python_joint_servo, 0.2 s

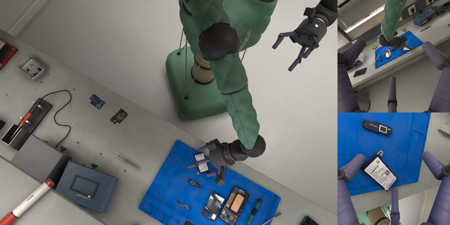R joints 1 61 12 65 110 -68 42, 638 -310 29, -2 -65 -76, 5 -76 65, 102. L joints 11 -7 43 127 109 62 7, 421 26 299, 56 -82 -9, -83 -56 3, 102. Torso joints 233. Camera 723 -457 1025, -30 9 -95, 26 97 1
right.servo_j([0.026, 1.070, 0.214, 1.142, 1.920, -1.189, 0.727])
right.gripper.move(0.102)
left.servo_j([0.195, -0.119, 0.746, 2.218, 1.894, 1.086, 0.122])
left.gripper.move(0.102)
torso.move(0.233)

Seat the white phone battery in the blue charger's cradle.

right.servo_j([0.027, 1.070, 0.214, 1.142, 1.918, -1.188, 0.727])
right.gripper.move(0.082)
left.servo_j([0.195, -0.120, 0.745, 2.218, 1.893, 1.086, 0.123])
